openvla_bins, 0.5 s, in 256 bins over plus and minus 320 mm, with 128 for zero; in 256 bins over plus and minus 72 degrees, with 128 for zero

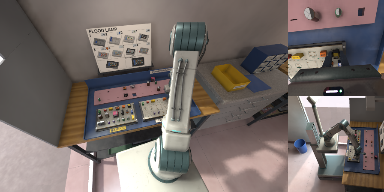R 197 8 860, 0 64 77, 98 -17 14, 25. Base. Head -18 51. Camera 1531, 0 -63 -78

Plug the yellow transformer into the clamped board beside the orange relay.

128 133 133 128 128 128 1 128 128 128 128 128
